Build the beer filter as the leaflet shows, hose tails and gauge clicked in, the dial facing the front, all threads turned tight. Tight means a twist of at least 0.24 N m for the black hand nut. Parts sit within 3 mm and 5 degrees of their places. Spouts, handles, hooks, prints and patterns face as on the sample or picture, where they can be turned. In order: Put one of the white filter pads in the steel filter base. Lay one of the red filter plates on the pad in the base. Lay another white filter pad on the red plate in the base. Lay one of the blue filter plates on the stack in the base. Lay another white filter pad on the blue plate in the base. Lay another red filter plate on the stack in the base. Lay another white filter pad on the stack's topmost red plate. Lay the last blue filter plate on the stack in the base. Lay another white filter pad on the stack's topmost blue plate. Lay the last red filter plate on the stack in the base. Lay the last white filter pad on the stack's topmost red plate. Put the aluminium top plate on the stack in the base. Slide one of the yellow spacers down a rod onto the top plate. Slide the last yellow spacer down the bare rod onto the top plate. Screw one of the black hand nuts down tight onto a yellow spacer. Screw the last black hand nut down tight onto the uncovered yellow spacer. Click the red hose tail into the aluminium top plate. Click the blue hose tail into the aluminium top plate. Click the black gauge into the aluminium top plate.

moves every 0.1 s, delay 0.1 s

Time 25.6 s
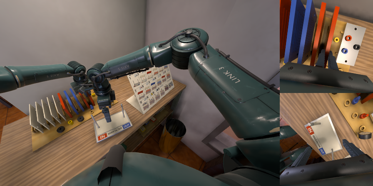C542 R465599323496600493476506597104e538523318 L420608363483597519574500567011e404533286

R500484503493518502500 L500464500
R500484503493518503500 L500452499
R499484504494518503500 L502448498502500499500
R499484504494519502500 L505454495503501496500
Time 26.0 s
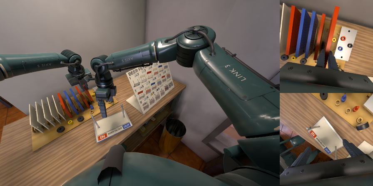C542 R464593325489598485501515599104e542521319 L420593363483597519575500567011e404526284

R500484504493518502500 L509468489506503492500
R500484504493518502500 L514481485508504488500
R499484504494518502500 L518489481510505485500
R499484504494518502500 L519491479511505484500
